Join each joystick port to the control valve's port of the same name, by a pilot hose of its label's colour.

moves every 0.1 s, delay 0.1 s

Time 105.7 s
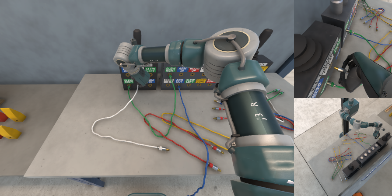C547 R487600377466584542593538499003t516534607i519558610m506545562r490544555l477542551e546532314 E500547

R499499505
R499499504
R499499504
Rt502516490i503482487r500499500l501500500
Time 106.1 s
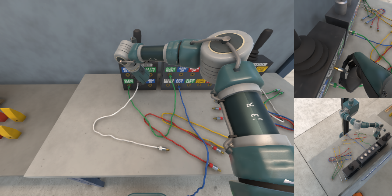C547 R486600380466585541593538499003t516534607i519558610m506545562r490544555l477542551e544533314 E500547

Rt503519489i503479485m500500501
Rt504522486i504477482
Rt505525484i506474479
Rt504522486i505477482
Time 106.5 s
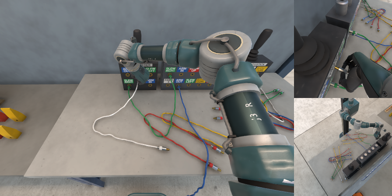C547 R486600381466584541593538499003t515534607i519558610m506545563r490543555l478542551e544534314 E500547

Rt505524483i506475479
Rt504521487i505477483m500500499r500501500
R499500500t503517490i504481487m500501498r500501499l500501499
R499500501t503515492i504483489m500500499
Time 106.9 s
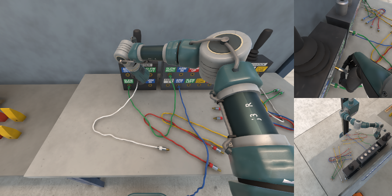C547 R486600381466584541593538499003t515534607i518558610m506545563r490543555l478542551e544534314 E500547

Rt503518490i504480486
Rt504521487i505478483r500500501l501499501
R499499500t505523485i506476481m500500501
Rt505526482i506474478
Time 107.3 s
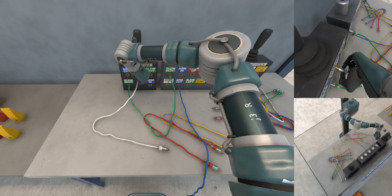C547 R486600381466584541593538499003t515534607i518558610m506545562r490544555l478543550e544534314 E500547

Rt506528479i507472475
Rt506529478i507471474
R499497500502500500500
R499496500503500500500
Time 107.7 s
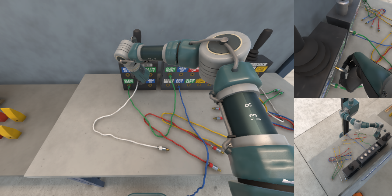C547 R486600381466584541593538499002t515534607i518558610m506545563r490544556l478542551e544534314 E500547

R500495500504500500500
R500495502
R499495505
R499495508
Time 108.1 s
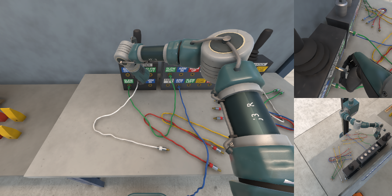C547 R486599382466583544592538500002t516535607i518559610m506545563r490544556l478542551e544533314 E500547

R498496511t506527479i508469472
R497496512
R496496514
R496497514i508468474
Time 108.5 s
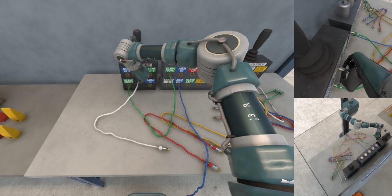C547 R486599385466583544593538500001t514537606i518561610m506545563r490544556l478542551e542534315 E500547

R497497513502499500500
R497497510
R499496510
R500497508
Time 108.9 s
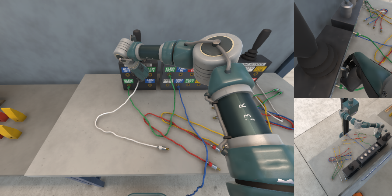C547 R485599387466583544593538500000t513539605i518563609m506545563r490544556l478542551e540535316 E500547

R500497504
R500497501
hold
hold
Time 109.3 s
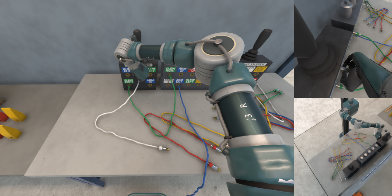C547 R486598387466583545592538500000t513539605i518563609m506545563r490544556l478542551e541535315 E500547

hold
R499498500t505515491i504479489
R499498498t500501499i500497499
R499498497t500499500i500501500
R499498497t499499499i499502500
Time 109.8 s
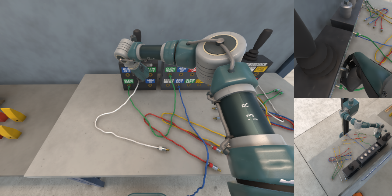C547 R486598386466582545592538501001t514538605i518562609m506545563r490544556l478542551e542534315 E500547

R499495496t500498500i500502500
R499489494t500497500i500502500
R500480489t501492501i500505499m500499504r500499502l500499501
R500474483500501499500t503492501i500504498m500499506r500498506l501498505
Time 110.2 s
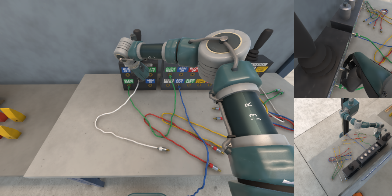C547 R486596384465582545592538501005t513536605i517566610m506545563r490544556l478542551e543533314 E500547

R502471471500504499500i500501498r500498504l500499504
R503472460500509498500t503497501i500498499m500500506r500498506l500499503
R504479451499518496500i500497500m500500505r500500503l500500502
R504489447499526494500m500499505r500501503
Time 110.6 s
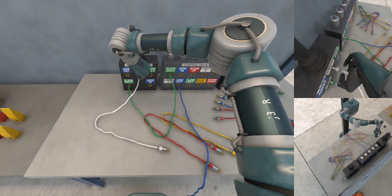C547 R487585374469583547593537496013t516528606i517568608m506544569r490541561l478540555e547524311 E500547

R504499448498531493500r500500502
R504505450497533493500l500500502
R504510453497534493500e478496498
R504513455496535493500r500499501e477495497
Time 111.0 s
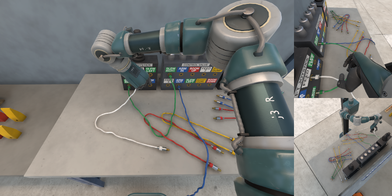C547 R491583353497585552586529458012t517527606i517566608m506543574r490541564l478540557e542520310 E500547

R505515456495535494500r500499501l501500501e483502500
R505518457494535495500
R506520459494535496500r500500501l501500501
R507522460493535496500l500499501
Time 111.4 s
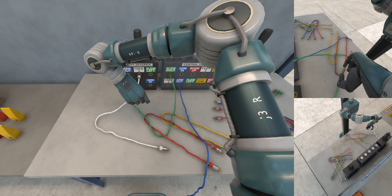C547 R494589334528587541557519420012t517528606i517566608m506543574r490540566l479540559e536520310 E500547

R508524460493534497500
R509526459493534498500
R510528458493532499500e529523507
R512531459494530500500
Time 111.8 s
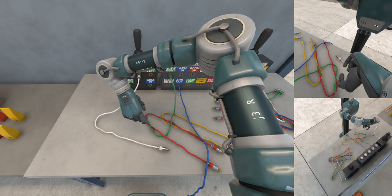C547 R498599317545588515513509401012t517528606i517566608m506543574r490540566l478539560e541527312 E500547

R513531462495523500500
R512529467497515501500
R510523477498507501500
R507517487
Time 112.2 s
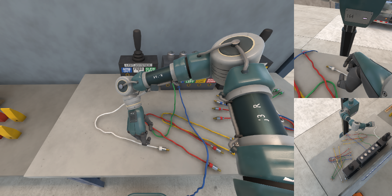C547 R503612301547588493480503402012t517528606i517566608m506543574r490540566l478539560e553535314 E500547

R503508494
hold
R499500499
hold
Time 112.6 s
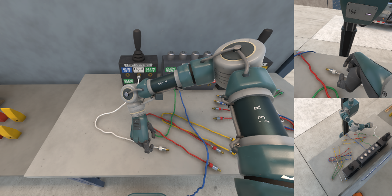C547 R505616297546588491478501402012t517528606i517566608m506543574r490540566l478539560e555538314 E500547

R501501499
R507503497
R513508495
R518516494500498500500
R519522494500496500500
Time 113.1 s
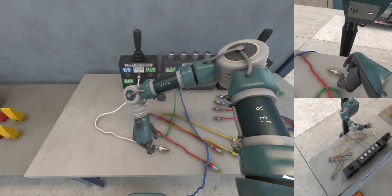C547 R509618297546588491478501402012t517528606i517566608m506543574r490540566l478539560e558538314 E500547

R515523495
R509520496501498499500
R504515498
R500510499
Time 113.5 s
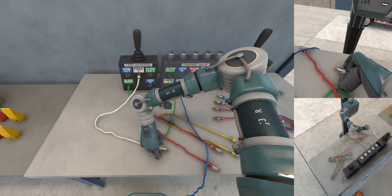C547 R515627295547588493482502402012t517528606i517566608m506543574r490540566l478539560e560543314 E500547

hold
hold
Rm500501502
R500501500500500500500
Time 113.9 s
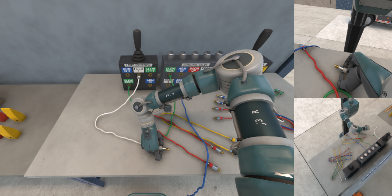C547 R515630295547588494483502402012t517528606i517566608m507543573r490540566l478539560e560544314 E500547

Rm499501502
hold
R499501499
Rt500504500i500496500
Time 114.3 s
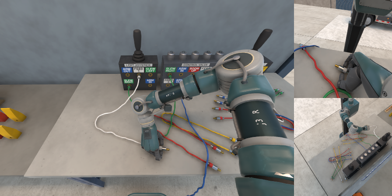C547 R515630295546588494483502402012t517528606i517566608m506544573r490540566l478539560e560544314 E500547

R499499499t500505500i500495500m500500501
R500498499
Ri501495500
Ri501495500
